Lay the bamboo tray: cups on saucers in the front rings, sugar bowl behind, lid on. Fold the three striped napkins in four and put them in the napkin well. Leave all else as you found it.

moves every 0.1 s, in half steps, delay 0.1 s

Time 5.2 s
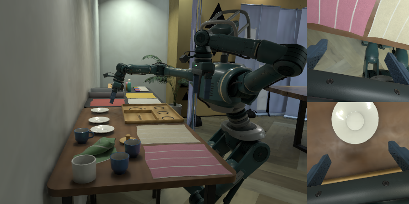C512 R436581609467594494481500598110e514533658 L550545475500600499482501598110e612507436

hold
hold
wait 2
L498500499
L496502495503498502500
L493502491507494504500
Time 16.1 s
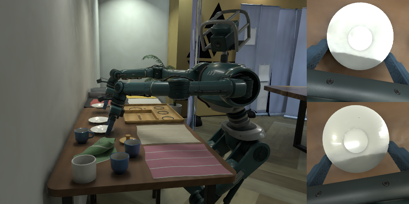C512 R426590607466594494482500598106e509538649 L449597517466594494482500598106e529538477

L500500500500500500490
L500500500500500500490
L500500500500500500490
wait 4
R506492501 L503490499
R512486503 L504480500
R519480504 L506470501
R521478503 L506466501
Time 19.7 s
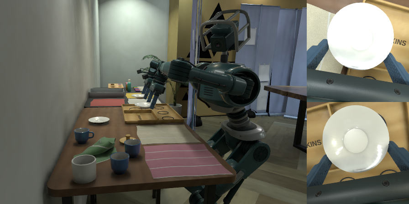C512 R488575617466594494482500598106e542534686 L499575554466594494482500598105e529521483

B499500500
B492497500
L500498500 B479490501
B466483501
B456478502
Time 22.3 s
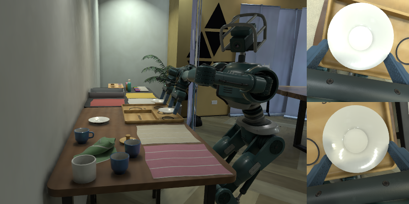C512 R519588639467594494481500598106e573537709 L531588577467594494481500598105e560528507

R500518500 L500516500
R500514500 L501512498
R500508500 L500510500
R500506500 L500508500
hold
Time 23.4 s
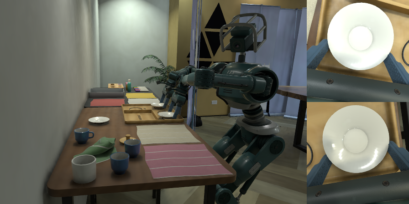C512 R519594639467594493481500598106e573539709 L531594577467594494482500598105e559531507

R500504500
R500504500
R500504500
R500504500
R500504500
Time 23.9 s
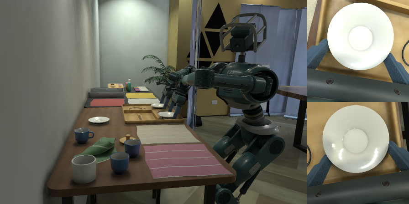C512 R519596639467594493481500598106e573539709 L531594577467594494482500598105e559531507

R500504500
R500506500
R500500500
hold
hold
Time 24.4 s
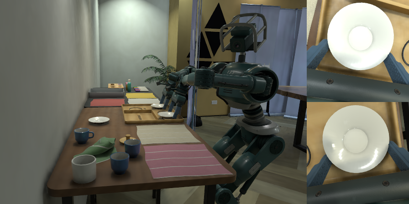C512 R519596639466594493481500598106e573539709 L531594577467594494482500598105e559531507

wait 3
L500500500
L500502500
L498504499
L498506499
L500506500
L500506500
L500506500
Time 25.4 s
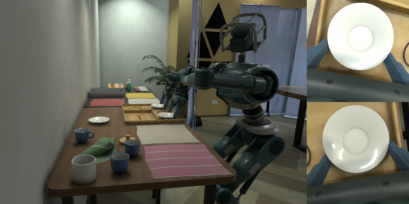C512 R519596639466594494481500598106e573539709 L531595577467594494482500598105e559531507

L500506500
L500500500
L500498500
hold
hold
hold
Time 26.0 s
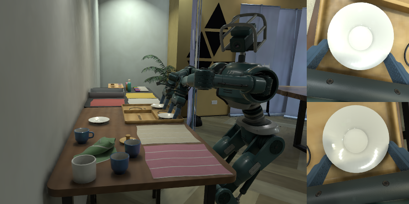C512 R519596639466594494481500598106e573539709 L531595577467594494482500598105e559532507

hold
R500500500500500500510 L500500500500500500510
hold
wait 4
R504498500 L504498500499500502500
R506494501 L506494501
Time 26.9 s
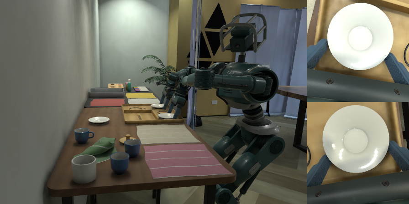C512 R519596639466594493481500598110e573539709 L531595577467594494482500598110e559532507

R508490502 L508490502
R506486501 L508488502
R505478499 L506478501
R504466498 L503468499
R504456498 L502458497
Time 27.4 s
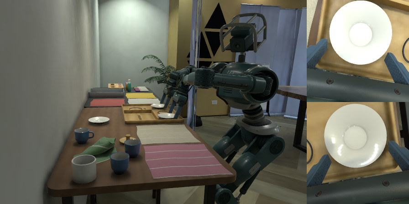C512 R520592639466594493481500598110e575539710 L533592577466594494482500598110e559530507

R502450497 L502452497
R500458496 L502456497
R499470495 L500464493
R494484490 L493476489
R487494483 L483484481499500502500
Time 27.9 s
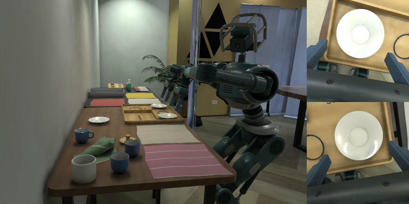C512 R521582638466594494481500598110e574536709 L533581576466594494482500598110e561524505

R472500476 L467488469500498504500
R460502469 L450488459499498506500
R451500461 L436490448498500508500
R442500456 L425490442498500511500
R437500453e445488451 L419492436497500512500
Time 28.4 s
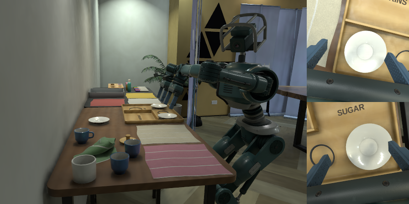C512 R513581631467594494481500598110e564535703 L523577567462592492481501598110e563523499

R432500450 L414492433497500512500
R428500448 L413492432497500512500
R430502449 L413492432497500512500
R433500453 L416494434497500512500
R436498455 L418494438497500512500
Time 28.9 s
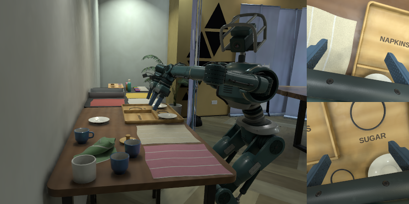C512 R495581618467594494482500598110e549534688 L500575550452587490481501598110e567525492

R443500459 L428494445498500511500
R450500463 L437494453498500511500
R461500472 L453496462499500509500
R472500481 L465496472
R485500491 L482498487
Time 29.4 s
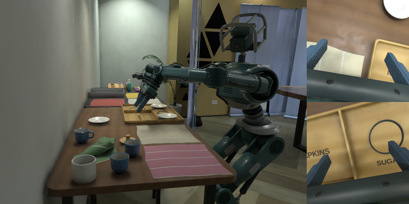C512 R480581607467594494481500598110e541534673 L482574536444582489481501598110e567527490

hold
hold
L500500500499500502500
hold
hold
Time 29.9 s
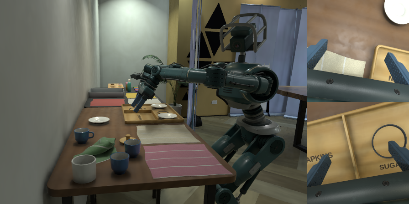C512 R479581606466594494481500598110e540534671 L479574534444582489481501598110e567528491

hold
B503503500
B508509500
B514515500
B520521500
L500500500 B525526499
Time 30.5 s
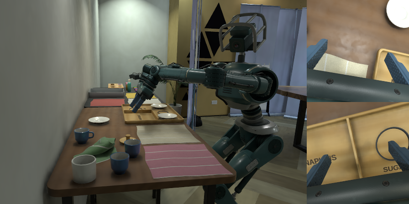C512 R476581602466594494482500598110e538534668 L477573530443582488481501598110e564528487

B529530499
B531532500
B533534500
B534535499
B535536499
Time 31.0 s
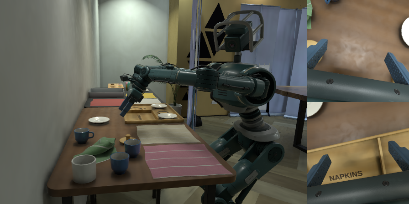C512 R464581584466594494482500598110e526534649 L465574512443582489481501598110e552528468

B533534499
B530531500
B527528500
B522524500
B517519499
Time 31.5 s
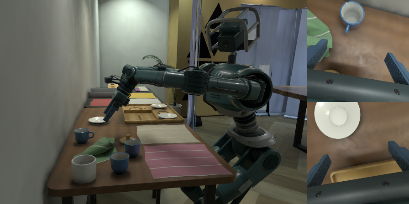C512 R450581563466594494482500598110e512534629 L451574491443582489482501598110e538528448

B512512500
B507506500
hold
hold
hold
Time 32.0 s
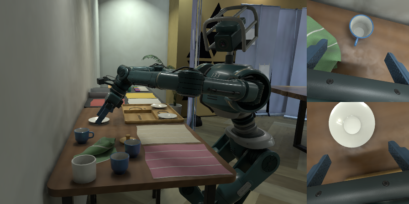C512 R446581557466594494482500598110e508534622 L446574485443582489482501598110e533528441

hold
hold
L500500500500500500485
R498506499 L494506499
R495514497 L485514498
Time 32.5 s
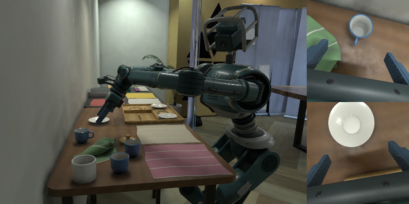C512 R446581557466594494482500598110e508534622 L446574485443582489482501598103e534528441

R491522495 L477520496
R490526497 L473524495
R490528497 L470526496
R490530494 L468528495
R488530493 L466530494
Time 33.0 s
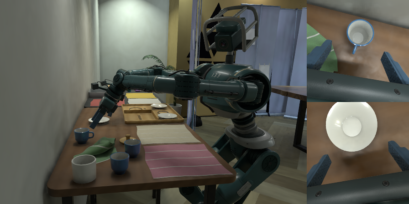C512 R444587556466594494482500598110e507536621 L439579484444582489482501598095e531531445

R487530495 L466530494502500501500
R487528495 L468530495
R487524495 L471528494
R489520496 L474526496500500500500
R489516496 L479522497
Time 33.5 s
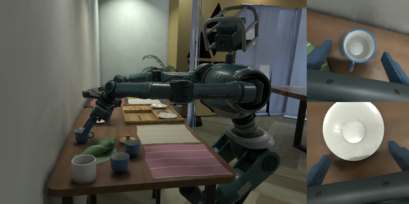C512 R440595554466594494482500598110e506540617 L431587482443582489482500598095e528536451

R488512497 L483520497
R488508497 L486518496
R487506499 L488516497
R488504497 L491516499
R489504498 L493512500
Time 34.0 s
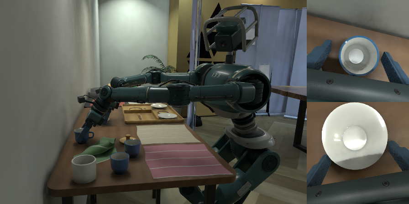C512 R437597554466594494482500598110e505541614 L427592481444582490482500598095e526540456

R494502499 L495508497
hold
hold
R500500500
L500500500
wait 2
R500500500500500500460 L500500500500500500460
R500500500500500500460 L500500500500500500460
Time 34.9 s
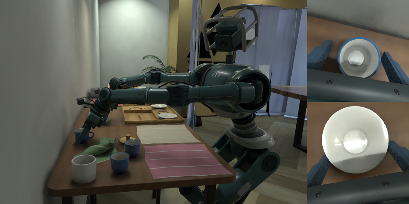C512 R436598553466594494482500598110e505542613 L426594481443582489482500598095e526541458

R500500500500500500460 L500500500500500500460
R500500500500500500460 L500500500500500500460
R500500500500500500490 L500500500500500500460
R500500500500500500490 L500500500500500500460
R500500500500500500490 L500500500500500500490
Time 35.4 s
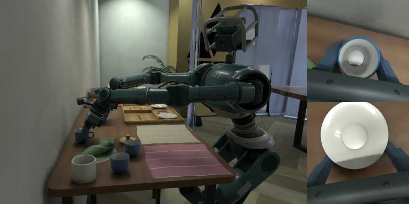C512 R436598553466594494482500598097e505542613 L426594481443582489482500598061e526541458

R500500500500500500490 L500500500500500500490
R500500500500500500490 L500500500500500500490
R500500500500500500490
R500498500500500500490
R500498500500500500460
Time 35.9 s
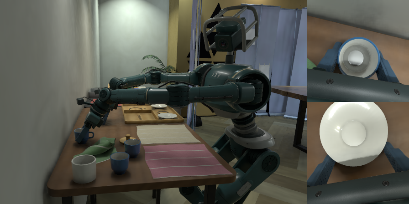C512 R436598553466594494482500598084e505542613 L426594481443582489482500598061e526541458

R500500500500500500460
R500500500500500500460
R500500500500500500460
R500500500500500500460
R500500500500500500460
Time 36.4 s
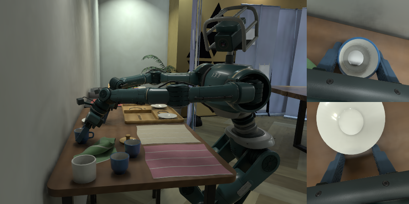C512 R436598553466594494482500598048e505542613 L426594481443582489482500598061e526541458

R500500500500500500461
hold
hold
hold
hold
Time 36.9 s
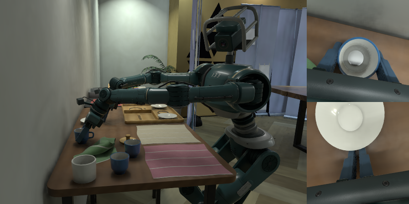C512 R436598553466594494482500598003e505542613 L426594481443582489482500598061e526541458

R500500500500500500540
R500500500500500500540
R500500500500500500540
R500500500500500500540
R500500500500500500540
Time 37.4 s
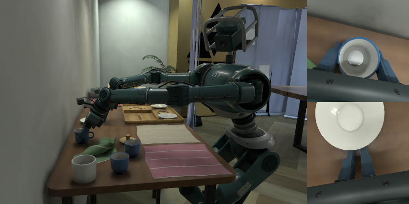C512 R436598553466594494482500598016e505542613 L426594481443582489482500598061e526541458

R498500499500500500540
R494500499500500500540
R489500498500500500540
R484502500500500500540
R480502498500500500540
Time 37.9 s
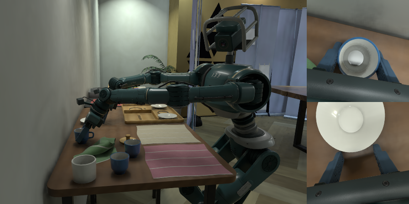C512 R434598553466594494482500598061e504542612 L426594481443582489482500598061e526541458

R479500497500498500540
R483498497
R491500499500500500500
hold
hold
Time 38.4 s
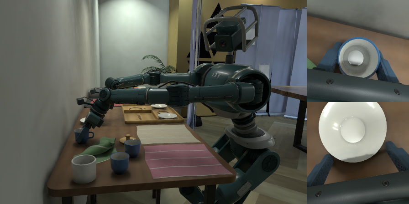C512 R430598552466594494481500598106e503542608 L426594481443582489482500598061e526541458

hold
R494498499
R489498498
R486500496
R484500495
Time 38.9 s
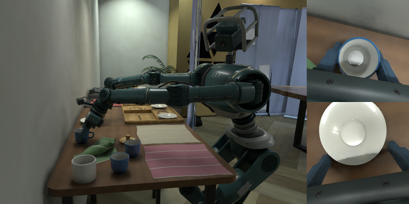C512 R428598552466594494481500598110e503542607 L426594481443582489482500598061e526541458

R482500494
R483500497
R488500497
R491500499
R494500499
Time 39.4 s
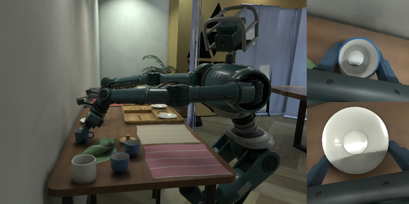C512 R425598551467594494481500598110e502542602 L426594481443582489482500598061e526541458

hold
hold
hold
R500500500500500500491
hold
hold
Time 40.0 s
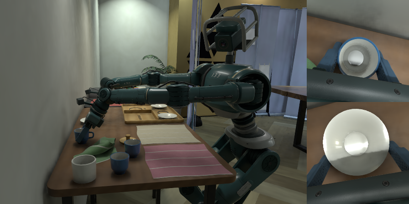C512 R424598551466594494481500598108e502543601 L426594481443582489482500598061e526541458

hold
hold
R500500500500500500490
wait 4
R502490501 L502490501
R504480500 L504478500
R506470501 L506464501
R508466502 L508458502
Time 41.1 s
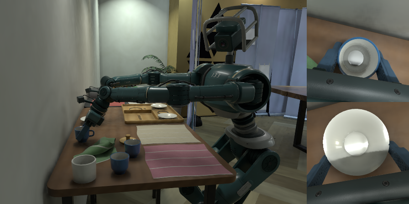C512 R424595551466594494481500598107e502542601 L426591481443582489482500598061e526540457

R509464501 L509458501
R509464501500502500500 L508456502
R512470503 L511462502
R512474503 L512468503
R517478503 L518476506
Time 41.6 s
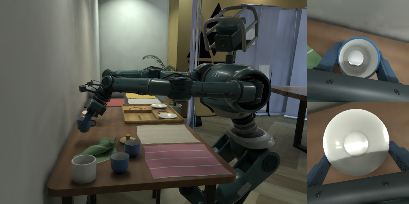C512 R427586552466594494482500598107e503537604 L429580482443582489482500598061e527534454

R523482504 L523480512
R534484509 L535482516
R543484509 L545484522
R550484514 L553484532
R555486514 L559484537
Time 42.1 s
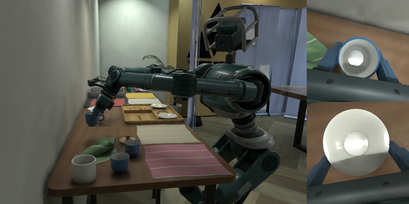C512 R436582554466594494482500598107e504535612 L438575486443582489482500598061e529530448

R562488516500500500500 L564486541
R567488517 L569486544
R569488520 L576488548
R571488521 L577486550
R572490520 L575488549
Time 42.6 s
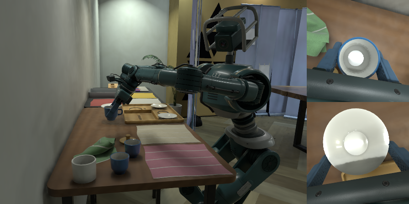C512 R453579559466594494482500598107e510533626 L457572498443581490482500598061e533526444

R570490519 L575490549
R569492518 L575490549
R569492518 L574492548
R564492517 L567492547
R558494516500502500500 L561492543
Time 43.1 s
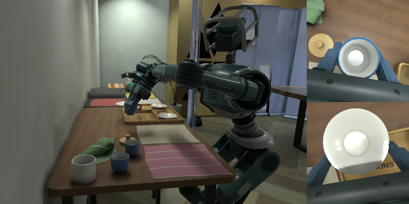C512 R472576564466594494482500598107e516533637 L476569511443582490482500598061e533521445

R550496514 L555494537
R542496511 L547496530
R534496509 L536496521
R525496505 L526496518
R512496503 L513498510
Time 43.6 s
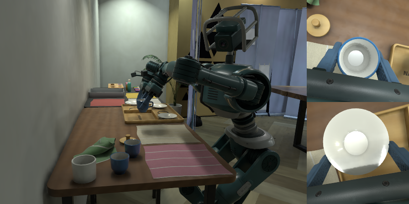C512 R484575567466594494483500599107e521532643 L489568519443582490482500598061e531518450

R503498502 L505500503
hold
R500500500
hold
B495496500
B485490500
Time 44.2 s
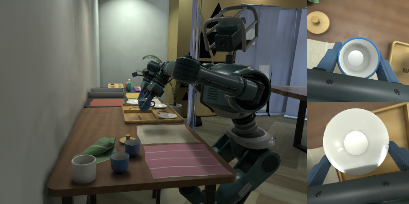C512 R485575568466594494483500599107e522532644 L490568520444582490482500598061e531518451

B474482500
L503496502 B465476501
B459471501
B454468501
B452466501
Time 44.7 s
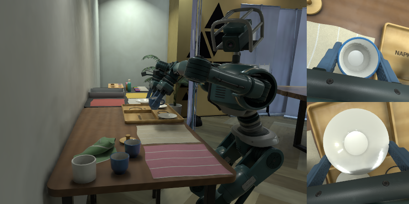C512 R499575582466594494483500599107e534532656 L504568534444582490482500598061e543518463

B452466501
B455469500
B460473500
B467477501
B476483501
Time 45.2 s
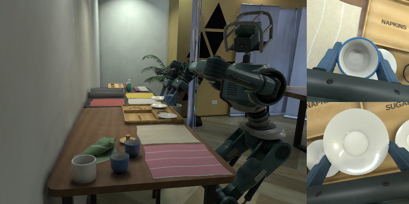C512 R519575603466594494483500598107e555532677 L525568555443582489481500598061e565518484

B486490500
hold
hold
hold
hold
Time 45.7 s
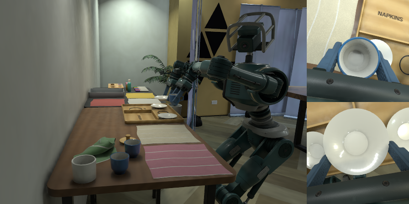C512 R523575607466594494482500598107e561532683 L529568559444582490481500598061e571518490

hold
hold
R500508500
R500518500
R500528500501500503500
R500532500500498504500
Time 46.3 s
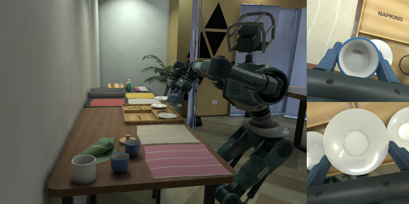C512 R523577607466594494483500598107e561533683 L529568559444582490481500598061e571518490

R502536501
R502538501499500502500
R500538500499500502500
R500536500501500503500
R502530501501500503500
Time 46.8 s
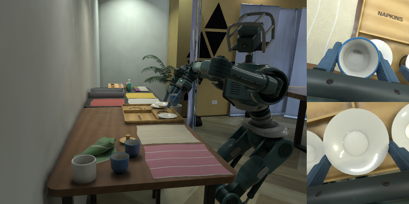C512 R524587607464593493482500598107e561537684 L529568559444582490481500598061e571518490

R503524499
R500518500499500502500
R500514500
R500510500
R500506500
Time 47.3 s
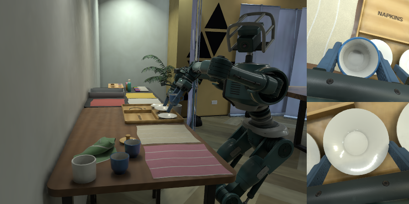C512 R524593607463592493482500598107e561540684 L529568559444582490481500598061e571518490

R500504500
hold
hold
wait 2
R498502499
R498504499
